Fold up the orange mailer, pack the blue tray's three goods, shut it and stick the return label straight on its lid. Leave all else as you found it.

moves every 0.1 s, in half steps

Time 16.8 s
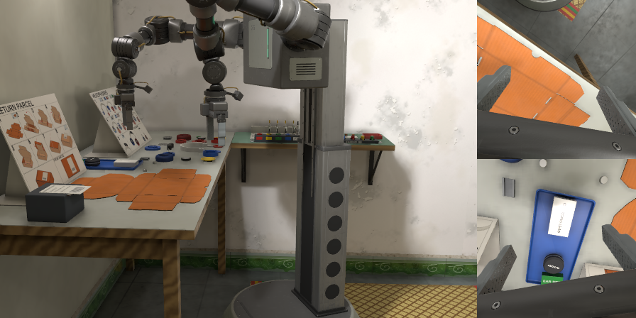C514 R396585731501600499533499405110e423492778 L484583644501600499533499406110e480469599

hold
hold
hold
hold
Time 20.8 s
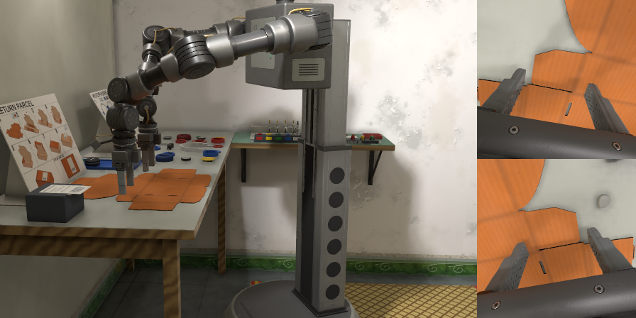C514 R422616691500600497507503600076e426506739 L417616623500600503506497600076e472517611

R505550496e505560511 L510552499
R504534498e504544512 L507532504
R502516487e504528508 L507514514
R501508477502502501500 L508510524499500502500
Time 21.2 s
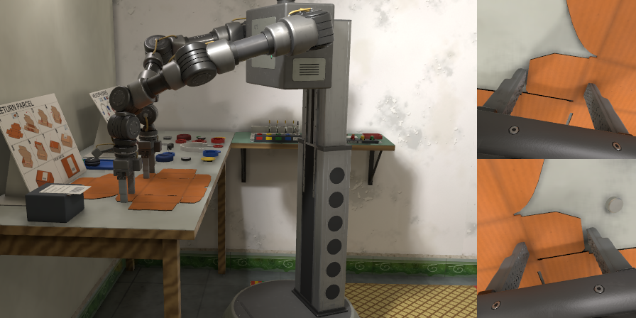C514 R422623690500600497506503600075e427515739 L417623624500600503506497600076e472523615

R499508476508502498500 L507508522493500500500
R499504483516500498500 L506506516486500500500
R501500481518500498500 L507502514483500501500
R499494480517500499500 L506496516486500500500
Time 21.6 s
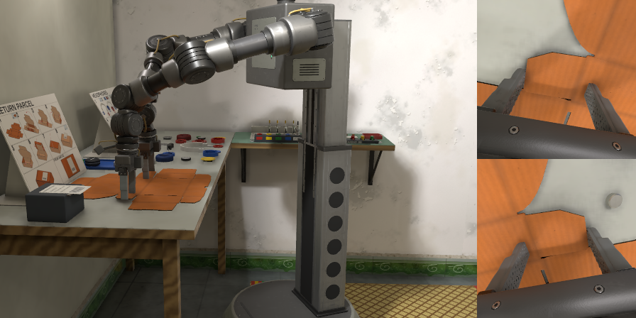C514 R422621689501600508507492599075e430515732 L417621624499600491506509599077e471521617

R498484477510498499500 L507486519493500500500
R499474476 L507474522
R501460469492500502500 L505462528508502498500
R502456461484500502500 L508458539516502498500
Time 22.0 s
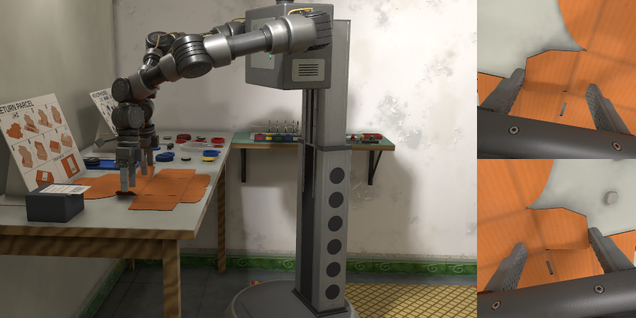C514 R421615687501599510507490599078e431512727 L417615626499599490506510599078e471517616

R501462448 L509464552
R501474438490500501484 L509476562513500499484
R500486435480500501500 L508490563523500498500
R501502438463500502468 L508508560537502496473
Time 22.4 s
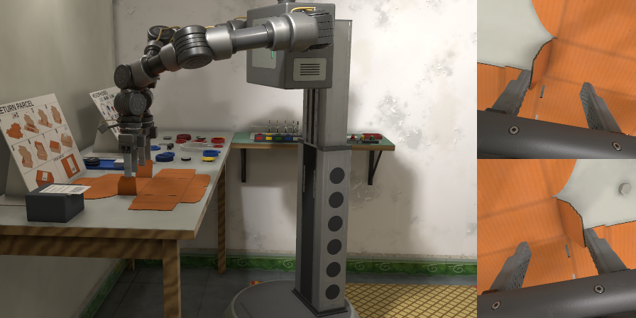C514 R421607678499600502507498600061e431507724 L418607637499600498506502600057e470511615

R501524445456498502500 L508528546544502496500
R501546460458498498477 L507544529542500495481
R502560475462500499500 L505556511539498495500
R503564488468502500492 L505556503536500497490
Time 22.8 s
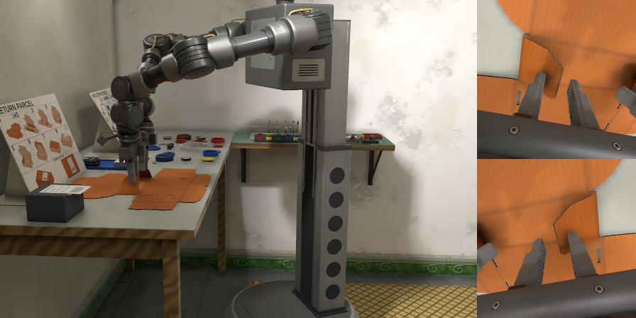C514 R420613671500598479506521598030e428513737 L418613642502598522505478597030e473518610

R503542492474502502500 L506540506526500501500
R505538503483500503500 L509536504514500500500
R505532503492500502500 L509534501507500500500
L504522498
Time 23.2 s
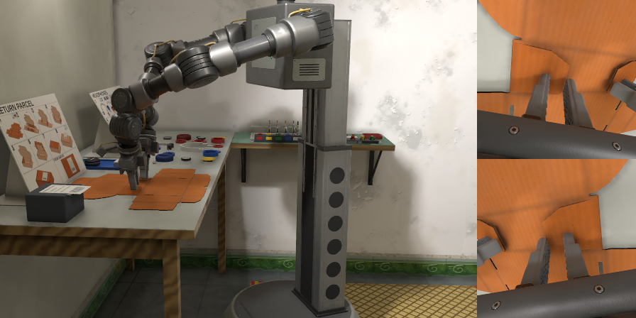C514 R421620670498594466506534594019e427521744 L419620644502594534506466594019e474525612

R501498503 L503498492
R501470510504500498500e489468517 L502470487496500499500
R501426520524500497500e490424483 L501426477476500500500
R512394525541500496540e498396446 L512394472459500504540
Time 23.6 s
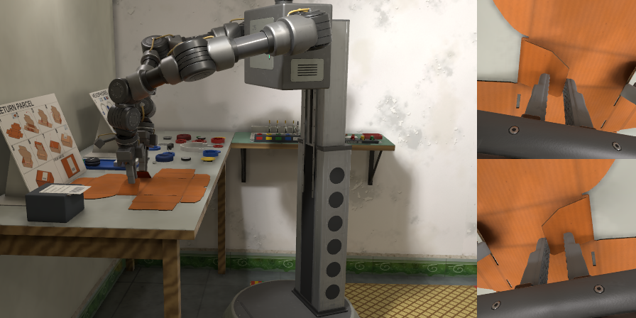C514 R420614673499596472506528596020e426514743 L418614641503596529505471596020e474519608

R556418528537500498540 L552418462464500503540
R599462532522500500540 L596466451480500501540
R620494532512500501540 L617498444490500501540
R621500531508500498535 L618502446493500500538
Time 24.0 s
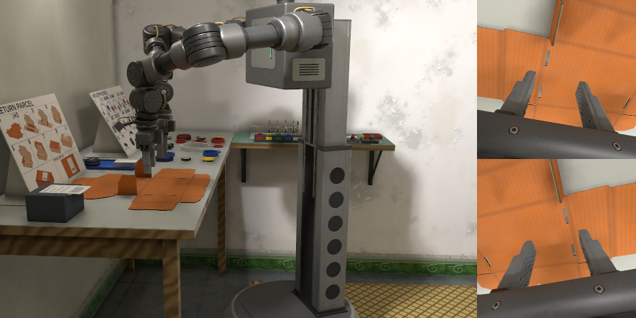C514 R439603679499599489507511599063e426504737 L435603631500599510506490599060e480510592

R625502533508498498500e502506494 L619502448496500499500
R624504537507500500500e506510484 L619506452496502499500
R616522535507500500500e511526476 L610522454496502499500
R604546529507500500500e515550474 L598548457494500498500
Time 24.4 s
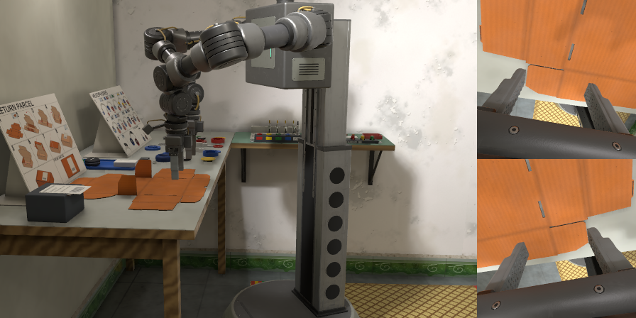C514 R462605687500600494507506600076e429507732 L458605622500600507506493600076e494510575

R567582516507500497500e518574483 L563584470494498498500
R530604506507500497500e517582497 L531606487496500499500
R506584502 L506586499
R501548498 L501550506497500501500
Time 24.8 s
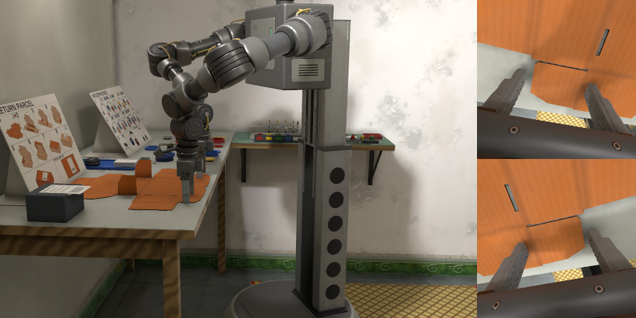C514 R468621688501600497507503600076e433522727 L464622619501600504506496600076e497521574

R500518486 L503516514
R502506475502500501500 L506508523
R502504475510500499500 L505508518493500500500
R501502481516500498500 L502506511486500500500
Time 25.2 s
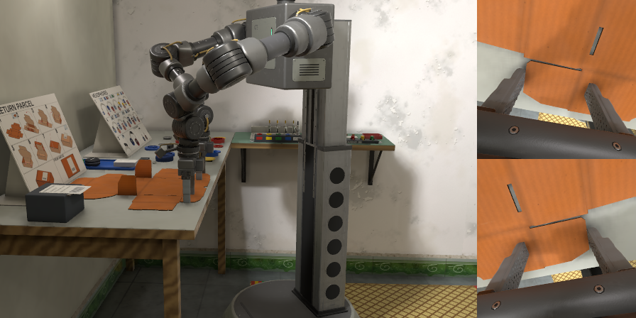C514 R468622687500600502507498600076e435522724 L464622621500600499506501600077e495522577

R501498481517498499500 L504500512483500501500
R502492479516500498500 L503494514486502500500
R501482477510500499500 L503484517493502500500
R501472477 L502474518
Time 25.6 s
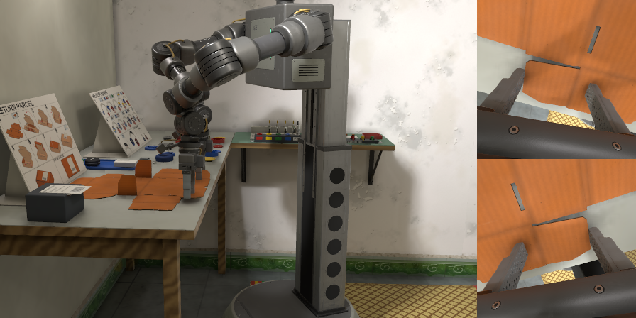C514 R468620686501599513506487599079e438520717 L464620622500599488506512599079e490521582

R501460469492500502500 L502462526507500500500e483470511
R501458462484500502500 L503458536514500500500
R498462448486500500500 L504464551
R498472438488500499484 L506474559513502499484e471478529
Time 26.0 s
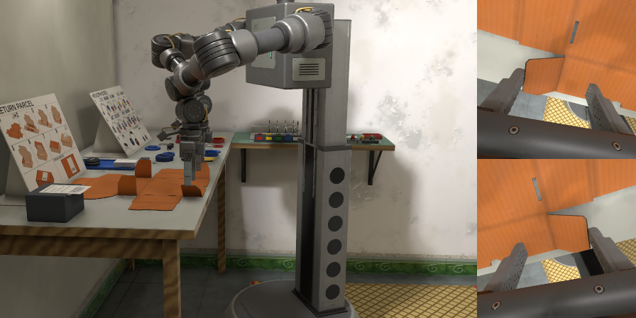C514 R468611680501600508506492599079e437514716 L464611628499600491505509599079e488515582

R497486436477500502500 L505488561524502497500
R498502441464500503467 L504504555538502497468
R498524446456500502500 L505524547545500497500
R497542457457500500480 L503544531545500497471
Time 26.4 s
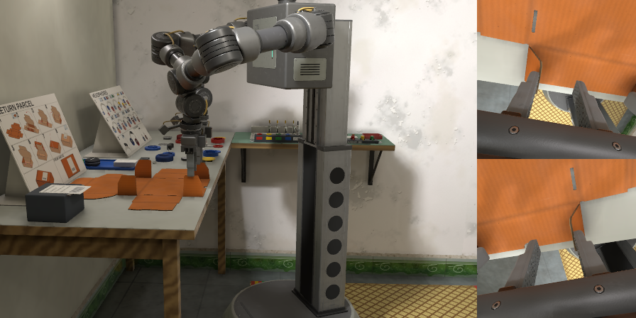C514 R467607670499599488506512599034e436512718 L465608639501599512506488599035e489514580

R499558473461500500500 L504556512541500496500
R500560486467500502491e477564581 L502554504536500497491
R503544495474500502500e485550569 L504542505526500501500
R505538503483500501500e490542558 L506540502516500501500
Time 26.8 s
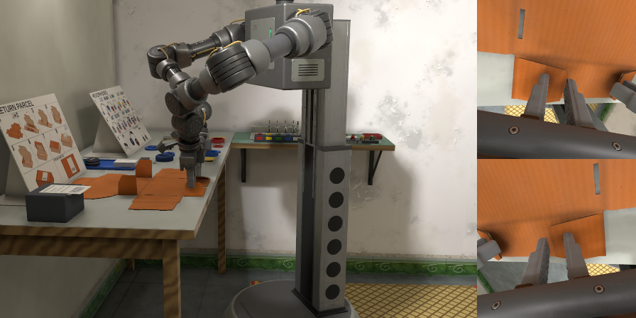C514 R467617667499595470506530595020e433524729 L465617640502595531506469595021e499523574

R503534502 L506536499
R499520497 L499522497
R500494500 L500496493
R501466506503500499500 L500468486497500501500
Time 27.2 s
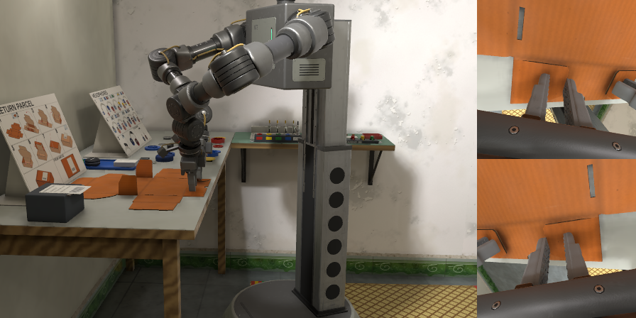C514 R467619668499594467506533594020e433527732 L465619640502594534506466594020e500526573

R503424514521500497500 L499424476477500502500
R504396522540500498500e500382440 L499396476460500502500e436404534
R504420519535500502500 L501422484466500504500
L502468489
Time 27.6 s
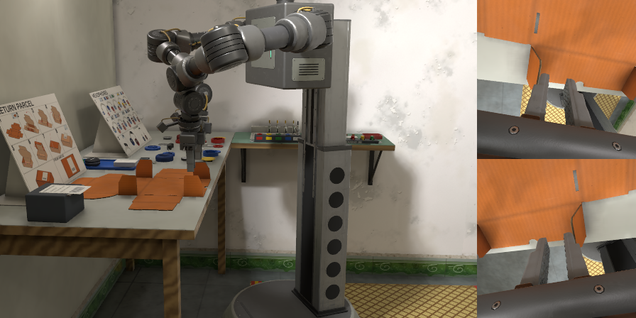C514 R467603672499599485506515599020e433509722 L465603636500599515506485599020e494512575

L503498495496500499500
R499502497503500499500
hold
L503500499
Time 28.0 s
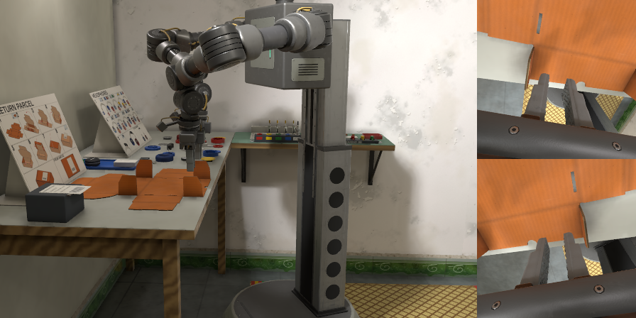C514 R467603672500599487506513599020e433508721 L464603636501599514506486599020e493511576

hold
R504500498 L504502498
R503502495 L507504497
R505502496
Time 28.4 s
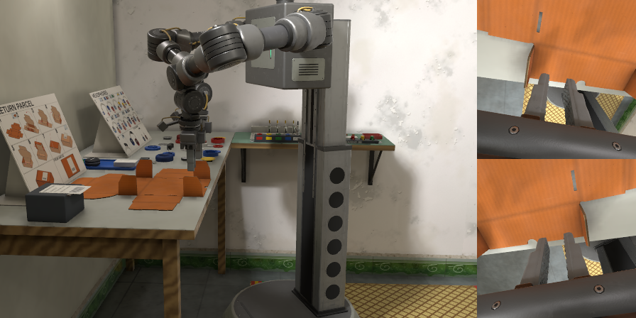C514 R467603671499599487506513599020e434508721 L465603636501599514506486599020e493511576

hold
hold
hold
hold
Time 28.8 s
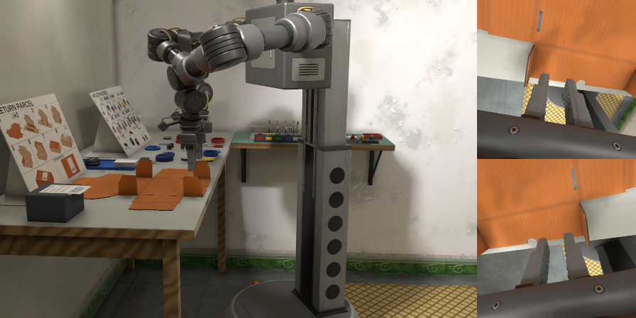C514 R467603671499599487506513599020e434508720 L465603636501599514506486599020e493511575

R483504532501500498540 L479504467498500499540
R464508568504500498540 L457506435496500499540
R453508589506500499540 L444506419494500501540
R454510590507500500540 L442508421494500501539
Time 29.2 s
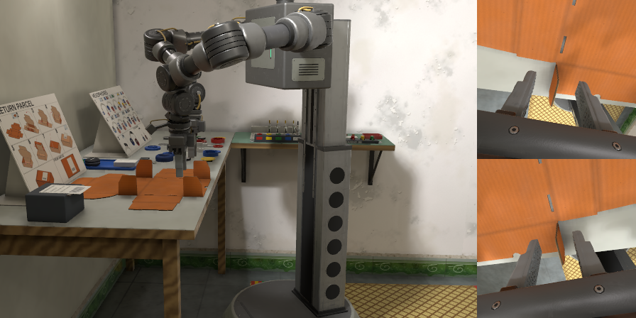C514 R460604685500599489506511599048e429508731 L456604624501599511506489599059e495510574

R455512588507500500535 L442512421493500500500
R457520582507500500500e474498596 L447520421493500500500
R459538571 L451538429493500503500
R462558564507500500500 L455558438493500503500
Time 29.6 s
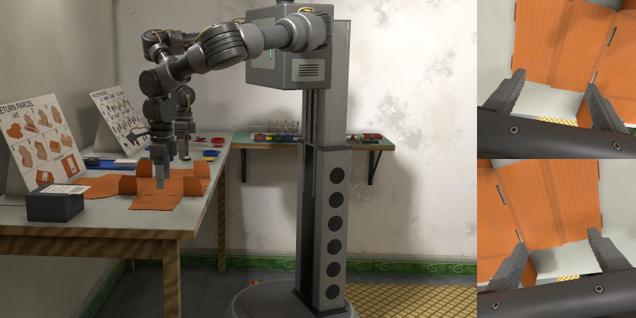C514 R451609701501600493506507600076e424509747 L445609609501600507506493600076e493510575

R467576553507500500500 L460576452493500500500
R473580537506500499500 L467580466493500500500
R486564522504500501500 L483564482
R496538502 L496540499
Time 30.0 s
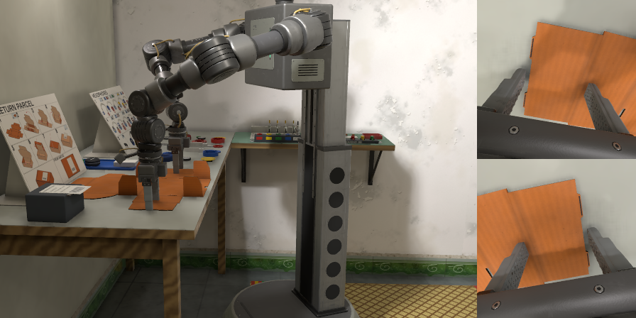C514 R446623708501600497506503600076e425519754 L439623603502600503506497600076e489519582

R503516485 L506520513e483508525
R502512472 L507512522499500502500
R502512472508500498500 L504510522493502500500
R501508477514500497500 L504508519487502498500
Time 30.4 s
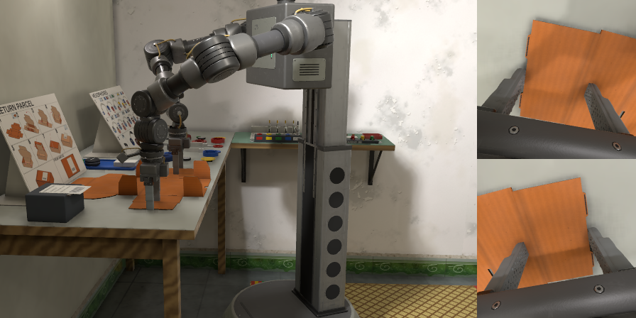C514 R446622706500600500506500600077e426519751 L440622604500600498506502600076e488519584

R502500479518500498500 L502500518484502499500
R501492477518500498500 L504492519486502500500
R501482474 L504484522493502500500
R500474471 L503474524
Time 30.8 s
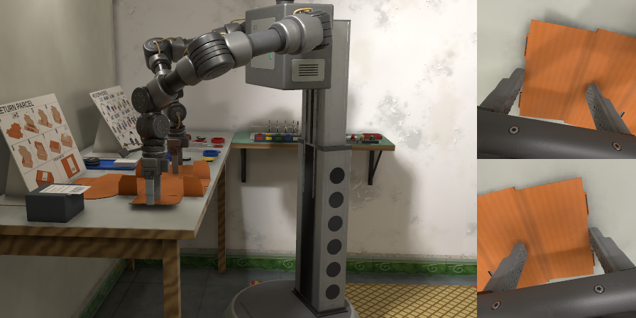C514 R446620706502599511506489599079e427517742 L440620605500599488506512599079e485517586

R503470471494500501500 L503472528507500500500
R503470471489500502500e493476514 L502474530512502501500
R503480473e492480519 L502486526
R503494481490500501500 L503500517510502499500
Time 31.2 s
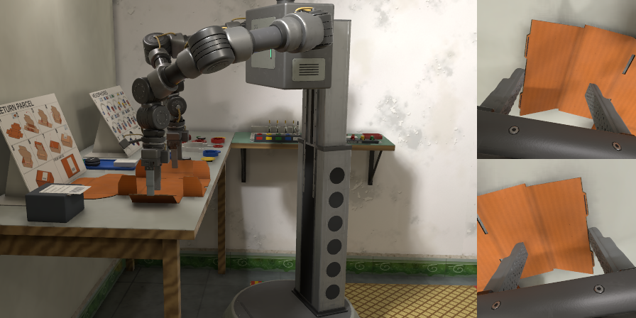C514 R445615703501600509506491599078e426512741 L440614608500599490506510599078e485513585

R504510501486500500500 L502516497516500498500
R505524518480500501500 L501528481523500498500
R506532523478500500500 L501536477523500498500
R507532519482502502500 L502536479517500499500
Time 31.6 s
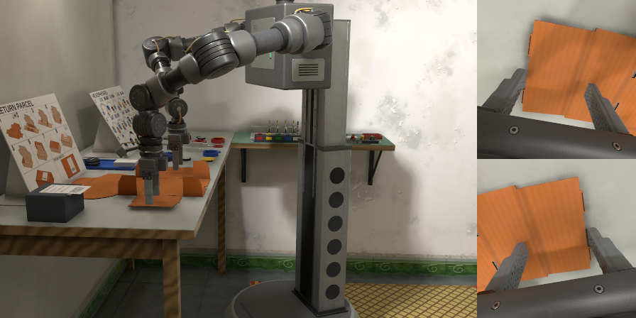C514 R446619707501600498506502600076e425516751 L439619604501600502506498600076e488516582

R505520511489502502500 L503524488512500501500
R505510503
hold
hold
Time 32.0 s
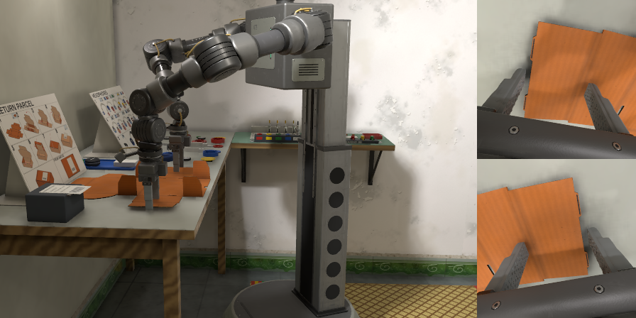C514 R446621708500600495507505600076e425518756 L439621603501600506506494600076e489518581

R502500497
hold
hold
R501500498 L503502499
R501500498500498500500
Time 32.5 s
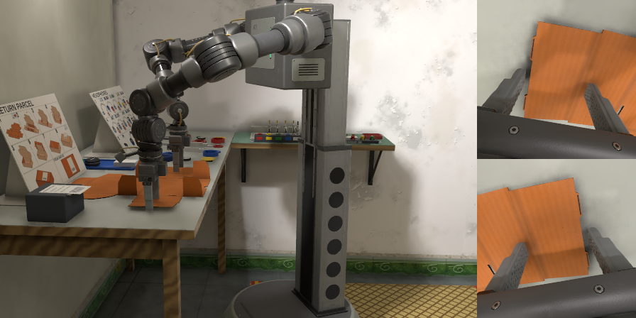C514 R446621708500600495507505600076e425518756 L439621603501600505506495600076e489518581

hold
hold
R501508498 L502504501
R501512496 L500506500498500499500
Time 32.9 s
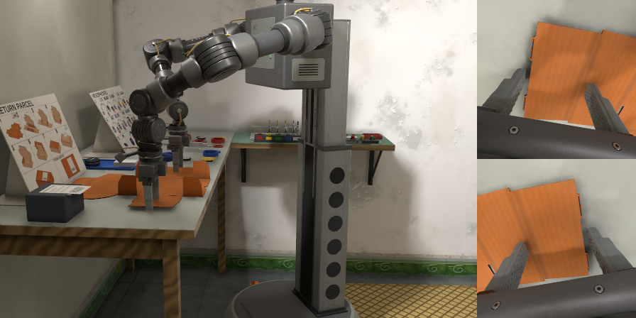C514 R446621708500600495506505600076e425518756 L439621603501600505506495600076e489518582

R501510488 L501506506
R501500484 L503500514500500500500
R502486482498502499500 L504490515502500501500
R501472484496502499500 L504476512504500501500
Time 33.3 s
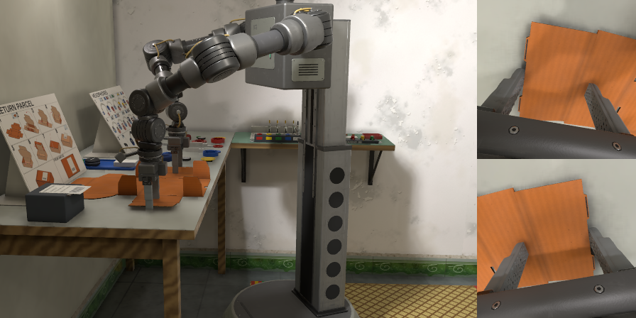C514 R445622706501600495506505600077e425519754 L439621605501600505506495600077e489518582

R500456478487500501500 L502464518512500501500
R501452474482500502500 L503456524520500499500
R501452467477500502500e493474546 L503456531523502498500
R500458464479500503500e495480540 L504462534522502500500
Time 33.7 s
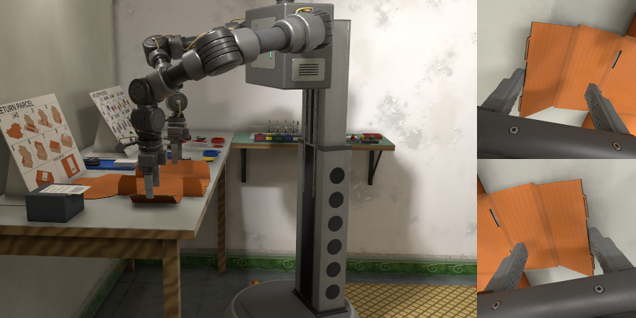C514 R445614703500599488506512599077e424513759 L439613607501599512505488599077e490513579

R499468458484500502500e497484519 L503472538514500500500
R499480458494500501479 L503482538507500500479
R500494468506500499500 L502496530494500501500
R501508484516500498460 L502510516484500502460
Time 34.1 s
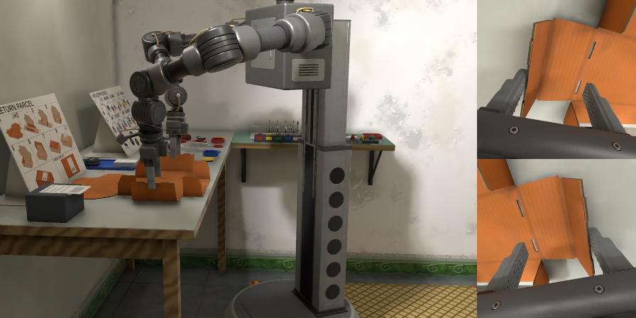C514 R445608696500598482506518598074e423510755 L439608614501598517506483598064e490512579

R502524497520500499460 L503526502480500501468
R503536509522502500460 L503536488480502501461
R504544519520500499465 L502546479483502501500
R504544522516500498469 L502544475486500500479
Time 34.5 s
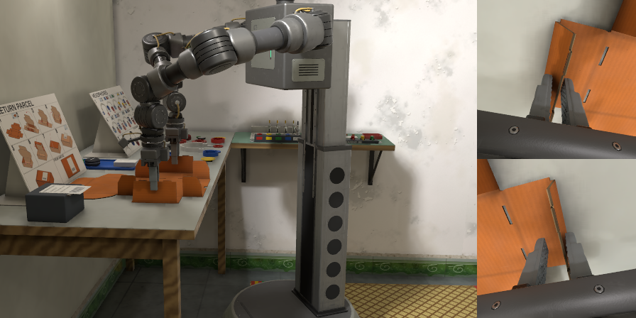C514 R445614698501600496506504600016e425512746 L439614613501600504506496600011e487514583

R504520512 L504522483492500502500
R502492497 L504502505
R500466478500500500500 L504476522
R498442460 L503450538
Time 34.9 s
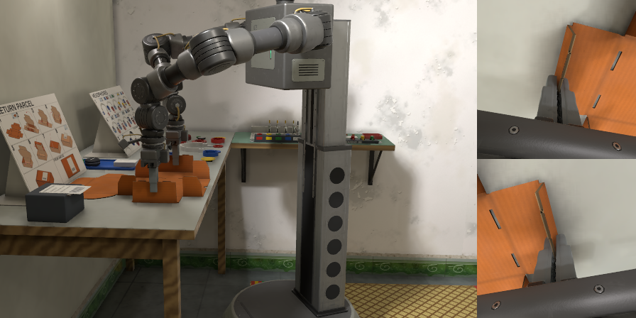C514 R445613700501600502506498600002e425512744 L439613611500600497506502600003e486513584

R498436434 L505440564
R500448413 L511452584
R501470402e511480459 L509476590
R498494405e513496463 L509500583e467500545
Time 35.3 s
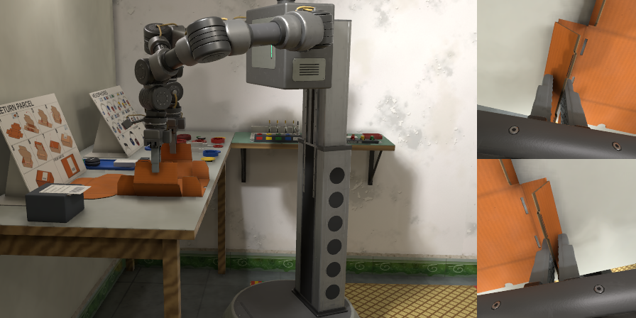C514 R444601689501600505506495600008e428503733 L440601623499600495506505600013e482506588

R500514421 L508516563
R501526445487500501520 L507524543512500496514
R503534481490500501500 L506526516512500496500
R503528517496500499540 L504522493512502496540
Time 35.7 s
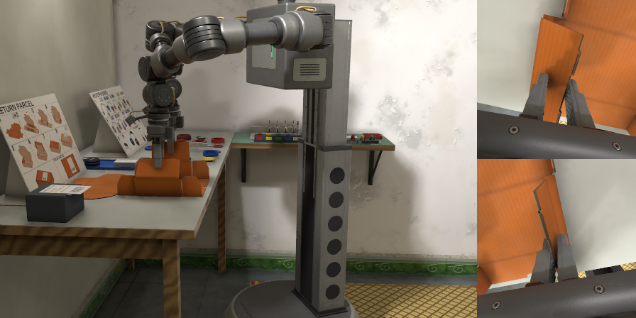C514 R444599678501600502506498600005e430503727 L440600630500600495506505600023e479506592

R501494549496502502540 L498490456508500498530
R506458569496502502533 L499458434
R511440565 L502440436
R509436544 L502436453e506436487
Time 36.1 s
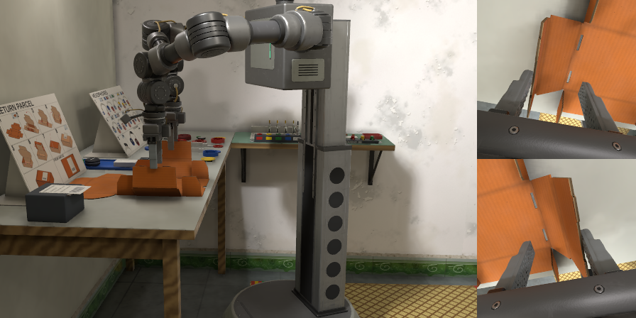C514 R444595691500600500507500600060e426499739 L440595620501600499506501600060e485502584

R503458521 L501458474e496450502
R500484507 Le490476515
hold
hold
